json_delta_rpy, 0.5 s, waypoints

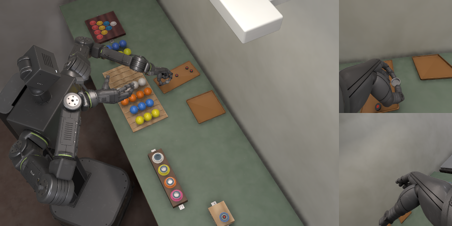R 345 113 585, 2 96 -28, 100 -3 -4, 81, tips 13 -10 103, 18 89 104, 3 90 105, -11 90 102, -24 88 86. L 374 493 97, 48 -25 -84, -45 -89 0, 9, tips 15 -24 90, 15 -54 91, 5 -37 57, -8 -34 51, -18 -34 46. Base. Camera 844 -605 1729, -21 48 -85, 94 34 -3

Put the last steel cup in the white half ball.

{"right": {"position": {"x": -0.1, "y": -0.8, "z": 0.2}, "rotation": {"roll": 0.1, "pitch": -0.1, "yaw": 0.0}}, "left": {"position": {"x": 31.9, "y": -138.4, "z": 2.8}, "rotation": {"roll": -0.2, "pitch": -0.3, "yaw": -13.7}, "grip": 0.07, "thumb": {"thumb_x": 0.3, "thumb_y": -1.8, "thumb_z": -1.0}, "index": {"index_x": 0.2, "index_y": 3.5, "index_z": -1.1}, "middle": {"middle_x": 0.0, "middle_y": 0.0, "middle_z": -1.0}, "ring": {"ring_x": 0.0, "ring_y": -1.0, "ring_z": -1.0}, "little": {"little_x": 0.4, "little_y": 0.0, "little_z": 0.0}}, "base": {"forward": -0.3, "left": 0.4, "turn_left": 0.0}}
